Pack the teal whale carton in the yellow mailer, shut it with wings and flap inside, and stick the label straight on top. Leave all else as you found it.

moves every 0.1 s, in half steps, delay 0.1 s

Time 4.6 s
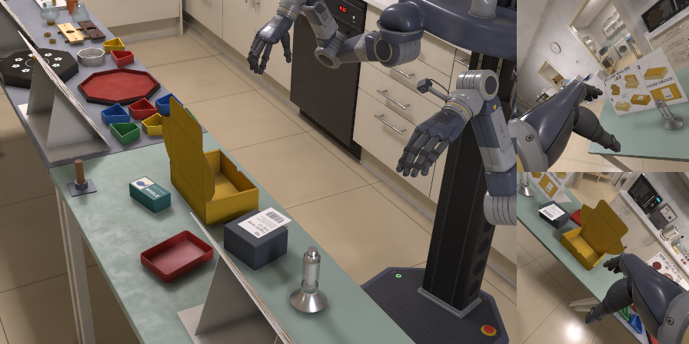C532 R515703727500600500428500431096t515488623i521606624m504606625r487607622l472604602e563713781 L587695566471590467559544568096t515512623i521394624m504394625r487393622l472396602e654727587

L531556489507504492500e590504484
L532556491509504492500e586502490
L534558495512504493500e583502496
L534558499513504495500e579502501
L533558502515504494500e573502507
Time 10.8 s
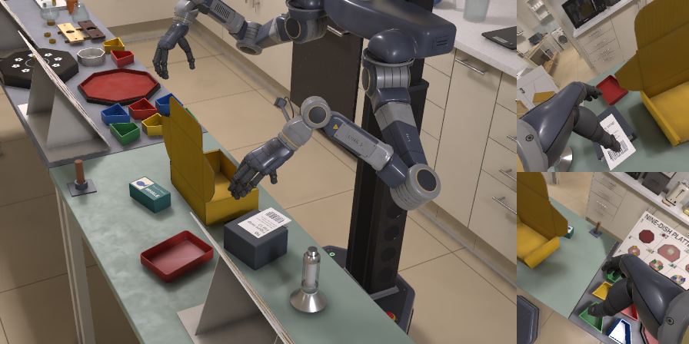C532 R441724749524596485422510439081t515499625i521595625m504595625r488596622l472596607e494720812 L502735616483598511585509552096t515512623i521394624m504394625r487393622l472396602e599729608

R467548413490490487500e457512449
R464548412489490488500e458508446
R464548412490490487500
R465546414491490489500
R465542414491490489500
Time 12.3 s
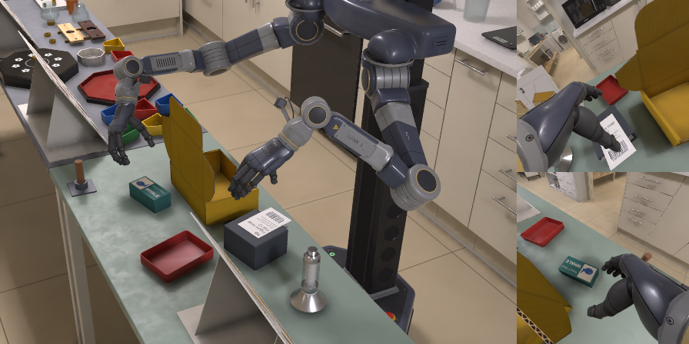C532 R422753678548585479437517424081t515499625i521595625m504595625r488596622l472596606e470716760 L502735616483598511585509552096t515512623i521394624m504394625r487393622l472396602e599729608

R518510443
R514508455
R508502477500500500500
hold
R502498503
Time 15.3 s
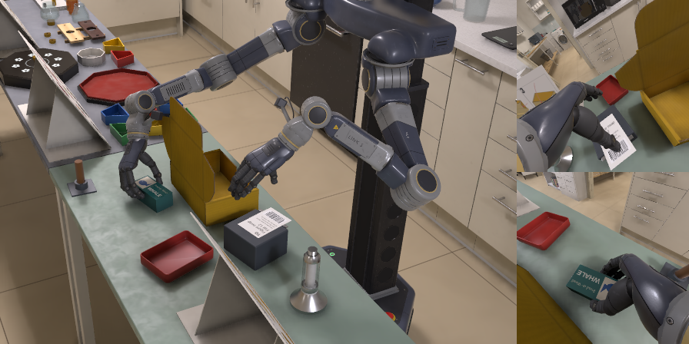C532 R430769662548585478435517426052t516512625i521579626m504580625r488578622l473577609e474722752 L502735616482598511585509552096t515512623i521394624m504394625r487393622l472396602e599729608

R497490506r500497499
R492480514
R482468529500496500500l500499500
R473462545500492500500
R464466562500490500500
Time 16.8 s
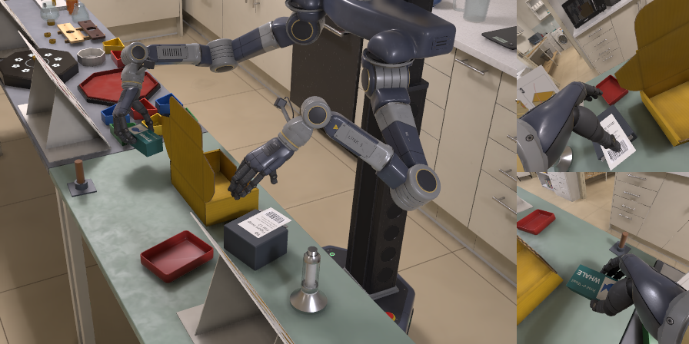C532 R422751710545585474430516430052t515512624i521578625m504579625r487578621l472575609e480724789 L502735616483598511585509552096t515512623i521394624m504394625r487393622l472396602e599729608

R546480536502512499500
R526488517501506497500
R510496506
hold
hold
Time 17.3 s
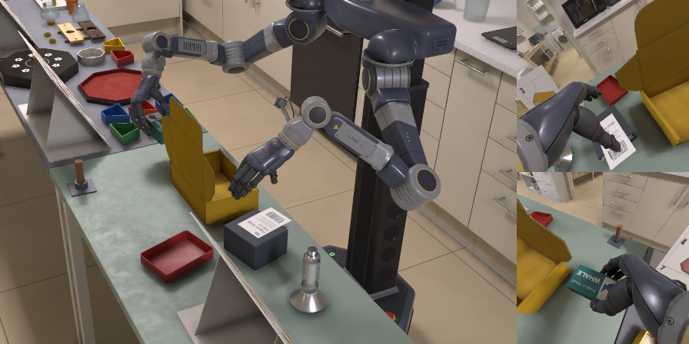C532 R430747717544585471425517436052t515512624i521578625m504579625r487578621l472575609e485727794 L502735616483598511585509552096t515512623i521394624m504394625r487393622l472396602e599729608

B499500500
B491503498
B477509496
B464514494
B459516493
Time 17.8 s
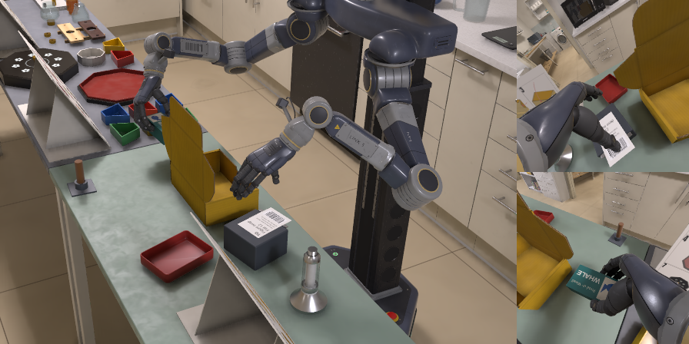C532 R436748719544585470425517437052t515512624i521578625m504579625r487578621l472575609e495727796 L507735617483598512586508551096t515512623i521394624m504394625r487393622l472396602e607729609

B462514494
B473510496
Rt498519497m501495499 B489504498
hold
hold
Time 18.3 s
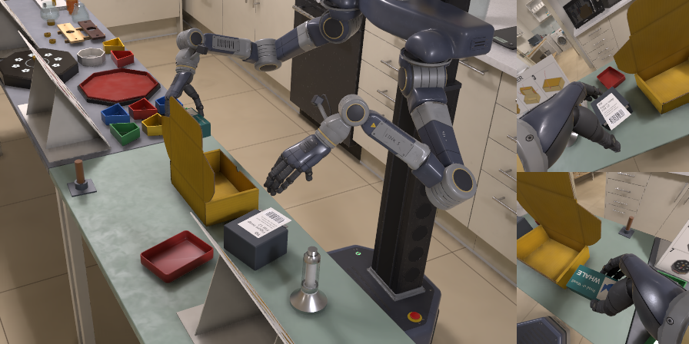C532 R453747723543585470423516438052t515512624i521578625m504579625r487578621l472576609e509727798 L523734620482598512586510550096t515512623i521394624m504394625r487393622l472396602e618729610

hold
hold
hold
hold
Rt500519498i499490499
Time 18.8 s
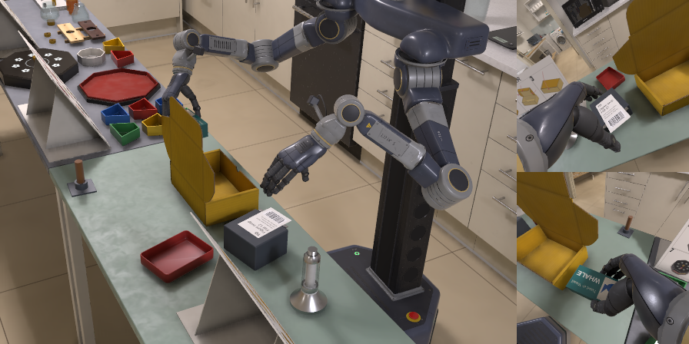C532 R452747723543585470423517438052t514512624i521578625m504579625r487578621l472576609e509727798 L522734620483598512586509550096t515512623i521394624m504394625r487393622l472396602e618729610

hold
hold
R520490466497500499500 L484492495507498508500t500496501i500504501m500504500r500504500l500503502
R539484427497502499500 L463486491513496515500t500489501i500512501m500512500r500512500l500509505
R549482403499504498500 L447486488519494521500t500489501i500514501m500512500r500512500
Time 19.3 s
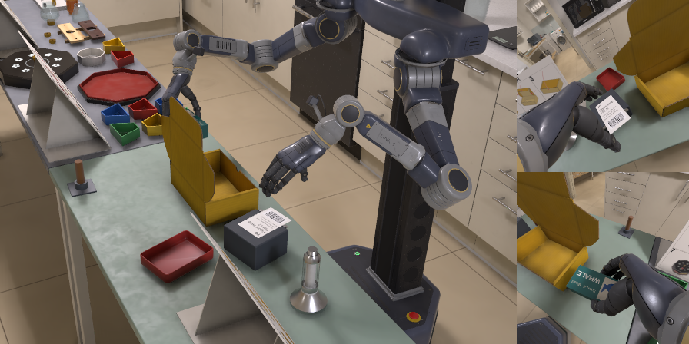C532 R455746717543584469423516438052t514512624i520578625m504579625r487578621l472576609e508728795 L518734619479597515585511551096t515509624i521398625m504396625r488396622l472398603e616730610

R555484395499506498500e482500464 L440484488522490527500t500487500i500511500m500512500r500512500l501509504
R555490395500506500500e480498461 L438480492522488531500t500488500i500511500m500512500r500512500l501510503
R554496400501508502500e478496453 L439476493521488532500t500488500i500511500m500512500r500512500l500511502
R549506401 L439476493519488533500t500488500i500511500m500512500r500512500l500512501
R546520403500504500500 L437478494520486535500t500499500i500502500m500503500r500506500l500506500
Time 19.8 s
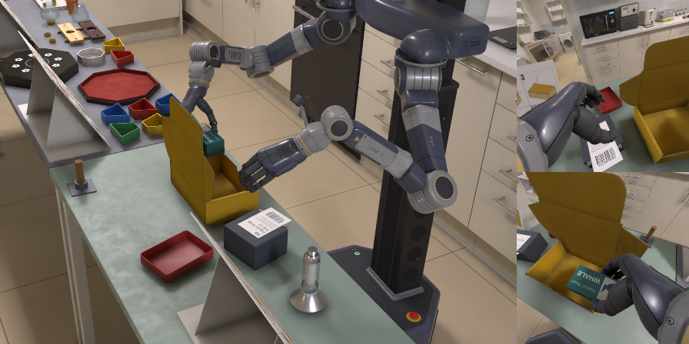C532 R469744688542585467420517443052t514512624i520578625m504579625r487578621l472576609e502728783 L500728617453583530576521562057t515489624i521418626m504417625r488417622l472415609e609737615

R540542413500504500500t501519498 L439480493522486534500t500490499i500505499m500503499r500505500l500505500e475528528
R532560427501504502500 L442484496521488532500t500499500i500504500m500504500r500503500l500502500e476524527
R522564453 L452490500518490531500t500496500r500503500l500503500e479528532
R513562479 L460498507516490528500t500497500i500502500m500501500e483530535
R504554495 L475502509512492521500t501480496i500510498m500504499e490524531
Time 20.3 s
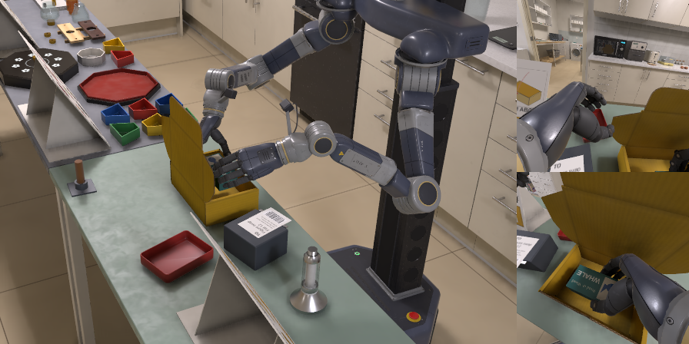C532 R477758668541585467418517445052t515512624i520578625m504579625r487578621l472576609e504733772 L483723616428558537561528574043t515483624i521425626m504424625r488424622l472423609e602745623

R501544502498500501500 L487502510507496512500t500499500i500501500m500501500e495516524
R501532502 L496500505504498507500
R501524502 L499500503i500495501
R501512502
R501502502
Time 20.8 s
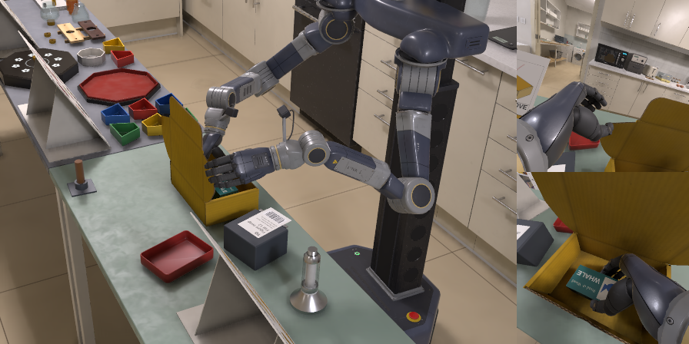C532 R477769668540585466418517445052t515512624i520578625m504579625r487578621l473576609e507736773 L480724617422549538556529577039t515480624i521426626m504425625r488425622l472423609e602747627

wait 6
Rt500510499i500495499m500497499r500499500 L502498503
Rt499500500i500499500m500499500r500499500l500500501
Rt500499500i500502500m500502500r500502500l500502500
Rt500498500i500503500m500503500r500503500l500503500
Rt500497500i500504500m500504500r500505500l500504499
Rt500494500i500508500m500508500r500509500l500511500
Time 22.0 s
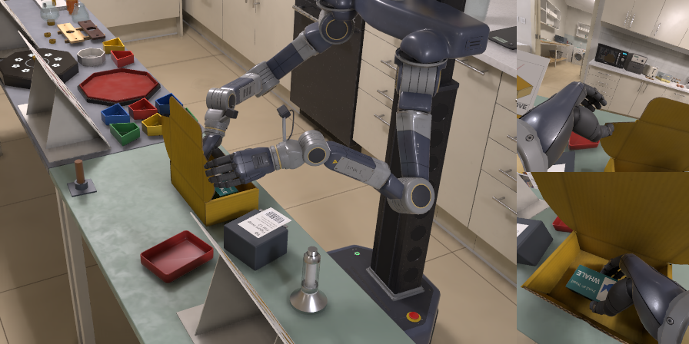C532 R477769668540585466418517445058t515508624i521581625m504581625r487580621l473578609e507736773 L480724617422550538556529577040t515481624i521426626m504425625r488425622l472423609e602747627

Rt500496500
Rt500499500
Rl500503499
hold
hold
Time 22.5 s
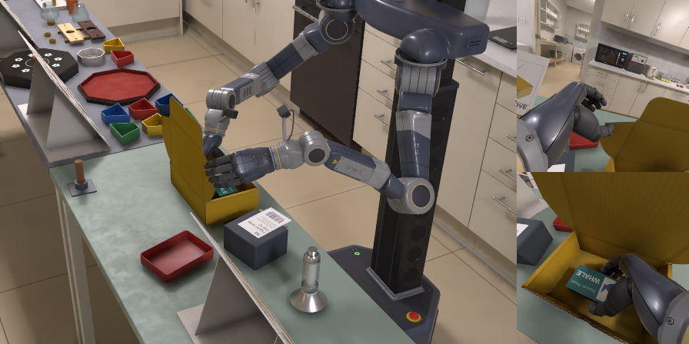C532 R477769668540585466418517445068t515505625i521588625m504588625r487589621l473589609e507736773 L480724617422550538556529577040t515481624i521426626m504425625r488425622l472423609e602747627

R501496502
R501494502
R503490501
R503480501
R501462502
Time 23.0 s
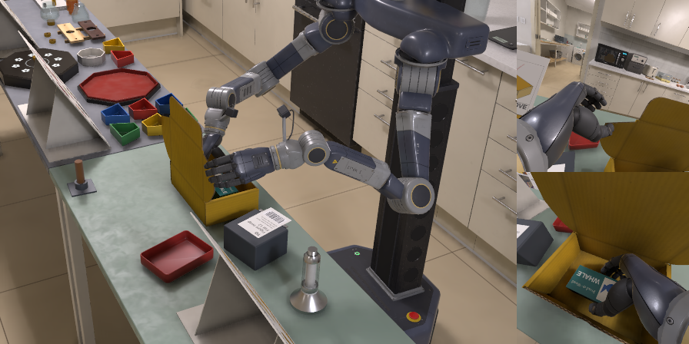C532 R477767668540585466418517445068t515505625i521588625m504588625r487589621l472591609e506735773 L480724617422550538556529577040t515481624i521426626m504425625r488425622l472423609e602747627

R501444502e477474499
R503430501
R501430502
R503440501
R501460502
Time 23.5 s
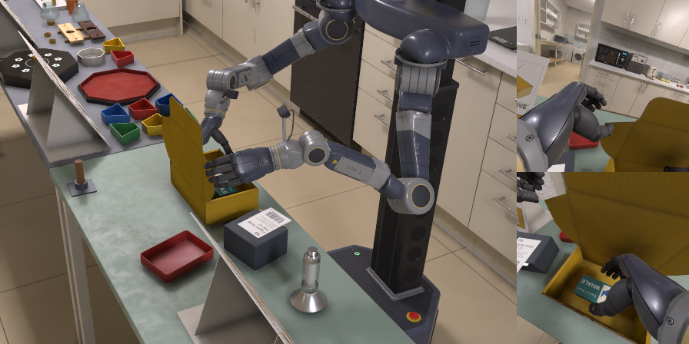C532 R477751668540585466418516445068t515505625i521588625m504588625r487589621l472591609e500728772 L480724617422550538556529577040t515481624i521426626m504425625r488425622l472423609e602747627

hold
R501496502
hold
hold
R489482525483508503500t500508500i500491500m500492500r500491500l500490501
R475462553465518504500t500512500i500488500m500488500r500488500l500486501e544544565
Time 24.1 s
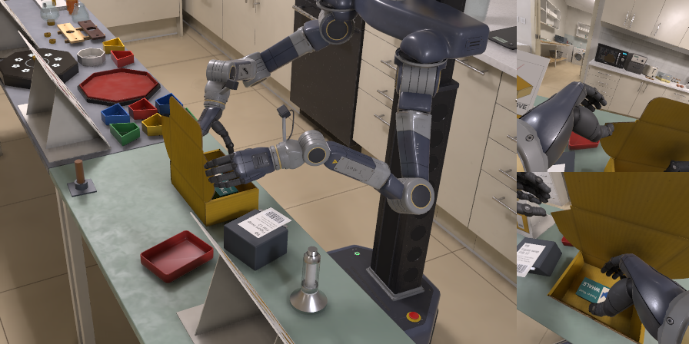C532 R477747668540585464418515445068t515505625i521588625m504588625r487588621l472590609e502730774 L480724617422550538556529577040t515481624i521426626m504425625r488425622l472423609e602747627

R466450574457526509500t500511500i500489500m500488500r500489500e566556575 L502498503
R459446581455530514500t500503500m500495500r500495500l500497500e582562564
R449448580460532518500t500502500m500497500r500497500l500499500e579552542
R440452573470530520500t500499500m500501500
R430458563478524517500t500504499i500497500m500499500r500499500
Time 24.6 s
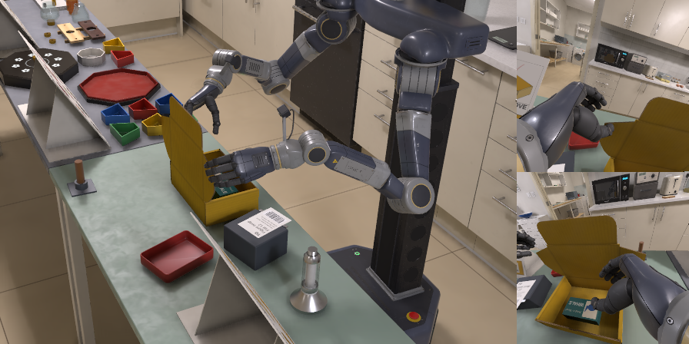C532 R464733688515567427406486468044t515516625i521575625m504575625r487575621l473577610e521744789 L480723617422550538556529577040t515481624i521426626m504425625r488425622l472423609e602747627

R419462555482520513500t500503500i500499500
R415468544484518509500t500506500i500497500m500498500
R417474531486516508500t500501500i500501500m500499500e480486502
R437488511485514506500e487494494
R462498494487512505500e498504485
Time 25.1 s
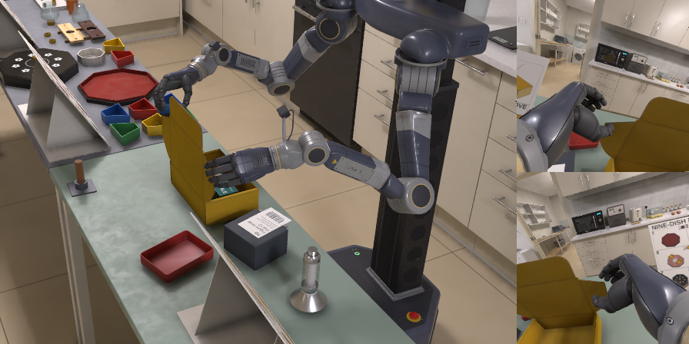C532 R440723699494554416404473489038t515521624i521573625m504574625r487575621l473577610e520742790 L480724617422550538556529577040t515481624i521426626m504425625r488425622l472423609e602747627

R484502493493508504500e502506487
hold
R503500501
hold
hold
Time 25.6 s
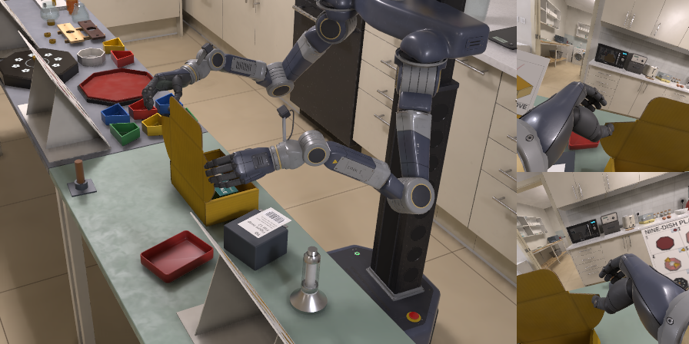C532 R437724698489550414405470495039t515520624i521574625m504574625r487575621l473577610e520743789 L480724617422550538556529577040t515481624i521426626m504425625r488425622l472423609e602747627

hold
R502498499
hold
R502498499
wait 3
R508504493t500505500i500495500m500496500r500495500l500496500 L498504508t500495500i500506500m500505500r500505500l500504500
R512508484 L495510516
R513512479i500495500m500496500r500495500 L491512521t500495500i500506500m500505500r500505500l500504500
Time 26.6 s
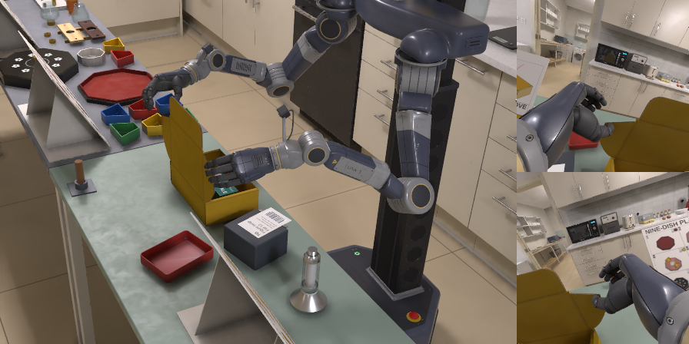C532 R437724696489550414405471495035t515522624i521571625m504572625r487572622l473575610e521744787 L479724618422550538556529577035t515478624i521429626m504428625r488427622l472426609e601748628

R515514478t500504500i500495500m500496500r500495500l500496500 L491514524t500496500i500506500m500505500r500505500l500505500
R516516475i500495500m500496500r500495500l500496500 L492516526t500496500i500506500m500505500r500505500
R517514474t500504500i500495500m500496500r500495500l500495500 L492514526t500496500i500506500m500505500r500505500l500505500
R514512480t500504500i500495500m500496500r500495500l500495500 L493512520t500496500i500506500m500505500r500505500l500505500
R512508484t500504500i500495500m500496500r500495500l500494500 L494510517t500496500i500506500m500505500r500505500l500505500
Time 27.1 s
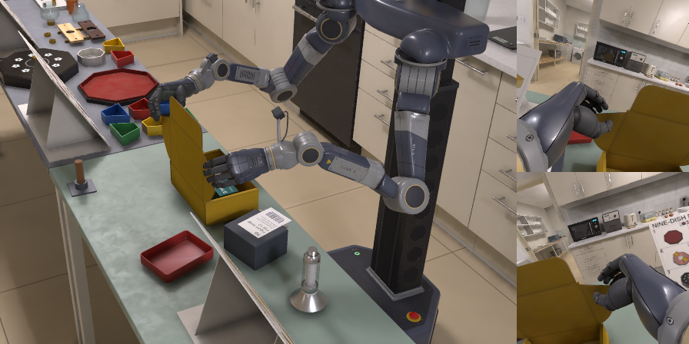C532 R441729690489550414405471495022t515528624i521564625m504566625r487564622l473568610e523747783 L476729625422550538556529577020t515472624i521438626m504436625r488435622l472433609e599751633

R507504492499500498500t500504500i500495500m500496500r500495500l500494500 Lt500496500i500506500m500505500r500505500l500506500
R503500498t500504500i500494500m500496500r500495500l500494500 L500500504t500496500i500506500m500505500r500505500l500506500
Rt500504500i500494500m500496500r500495500l500494500 Lt500495500i500507499m500505500r500505500l500506500
Rt499504500i500494500m500496500r500495500l500494500 Lt499495500m500505500r500505500l500506500
Rt499504500i500494500m500495500r500495500l500500499 Lt499495500m500505500r500506500l500506500
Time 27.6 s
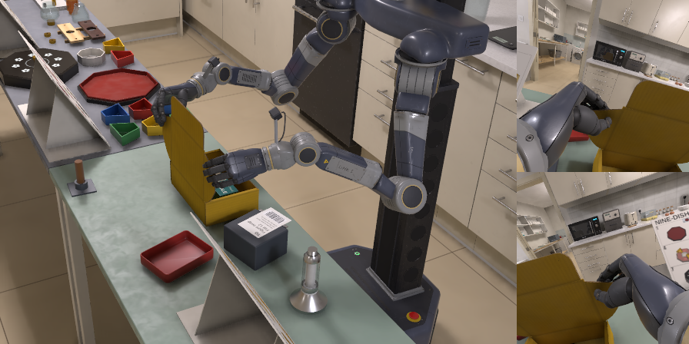C532 R442730688490550414404471495008t516534624i521555626m504559625r487556622l472559610e523747782 L475730627422550538556529577005t515466625i521447626m504444625r488443622l472442610e599751634

Rt499500500m500495500r500495500 Lt500498500i500501500m500501500r500507500l501501500
R504500500501504497500t500499500i500498499m500495500r500499500 L504500502501496497500t501493497i500504498m500500499r500506500l501502499
R507500501502508495500m500495500 L505500504504492495500t501487495i499507497m500501498r500502499
R513500499503514489500t501507498i500495498m500500499r500498499 L507498508508486491500t501484494i499508497m500502498r501504498l500501500
R517498502505520484500t501513496i500493498m500500499r501497499 L510498510511480487500
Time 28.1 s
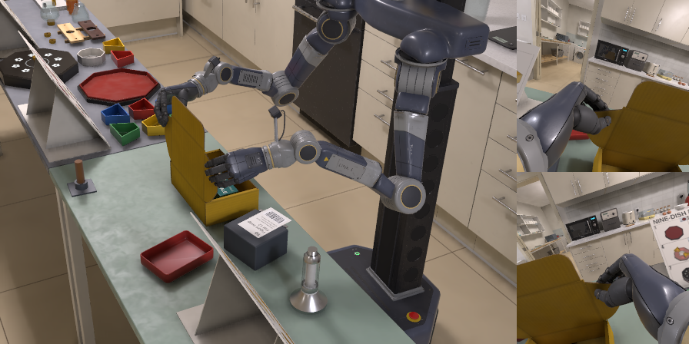C532 R443730688488551415403474499003t515534625i521551625m504552625r487554622l472560609e524749780 L476730627422551536554526580001t516464624i521449625m504447624r487448623l472445609e597752636

R520498503505524481500t501517495i499492497m500499498 L512498514514476485500l501501500
R519498501504526479500t502515495i499492497r501496498 L512498516517474486500m500501500l502502499
R518498499502526478500r501495498 L510498517519472489500
R519498496497526479500e487496477 L508498518520472491500i500506498e467492498
R521498493494526478500 L506498522521474493500l501501500
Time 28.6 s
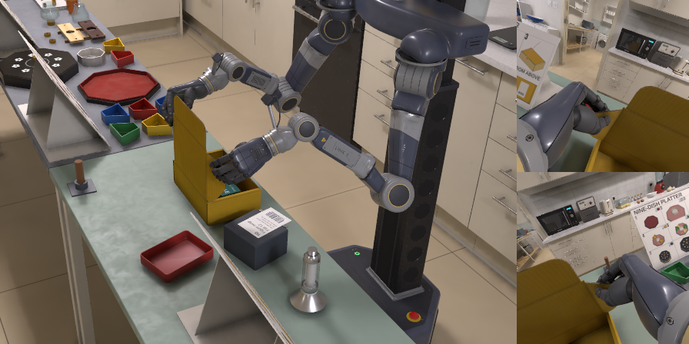C532 R446730689479557421403493521000t514537624i521550625m504553624r488554622l472561609e524750773 L479730630421556525535507593000t515463624i521450625m504447624r487448623l472445609e590752638

R522498490493526479500t502513496 L506498522522474494500
R521498488491526480500 L504498523521474497500t502487496i499508497m500502499r501505498
R521498488489526481500 L500498525522474499500
R522500485486526483500 L499498526522474502500
R521500484484528484500 L499500526521472504500
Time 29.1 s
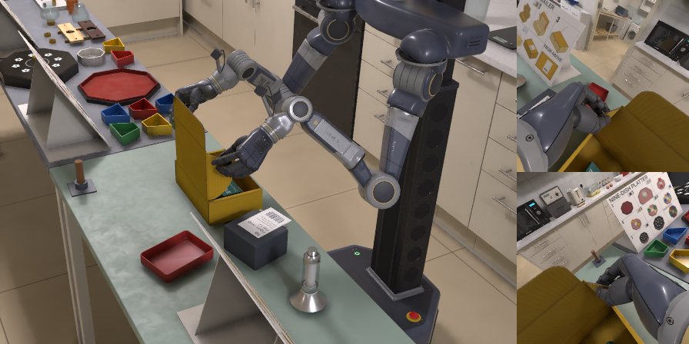C532 R450730688469555423412513545000t514538624i521550625m504553624r488553622l472560609e522749765 L480730634418555515509487599000t515462624i522448626m504448624r488449622l473446609e581750640

R525502483486530487500 L500502528519470505500
R529504486488532491500 L503504530515470505500
R532508491490524494500 L511506531510476506500
R534512495493516495500 L518512531507484505500
R535516501494506497500e516510505 L522516531506494503500e510510510
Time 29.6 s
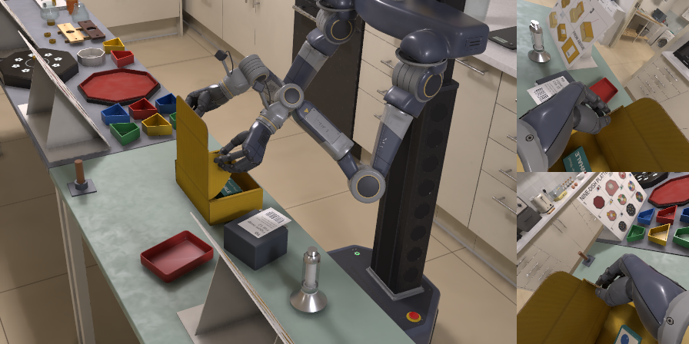C532 R455731687452550428429526565000t514537624i521551626m504554624r488553622l472560609e524750759 L482731638413550498483474595001t515463624i522448626m504446624r488448623l473446609e576750645

R535522505495498496500t503513495r500496498 L523520528505502502500
R535526505495496496500 L524526526505506502500
R532530505498494497500 L524528526t504487495m500505498r500506497
R531532506498492497500 L523532524504508500500
R528534505501492497500 L519532521504510500500
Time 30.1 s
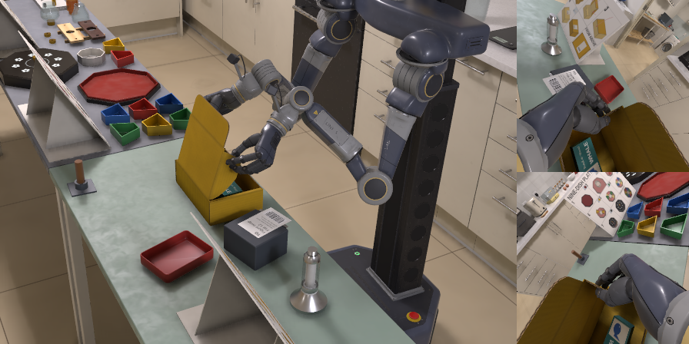C532 R463735691451547427430529565001t514537624i521552626m504554625r487553622l472560609e534755764 L489735643412547498482471594002t514463624i522448626m504446625r487448623l473446609e586755650

R524534502502490499500 L517532518501510497500
R520534503503488498500 L513532515498512497500
R515534503506488499500 L512530514498512497500
R513532502504488500500 L509528511497512495500t504486496m501503499r501502499
R511528499504490500500t504514496r500497499 L505524509497510495500
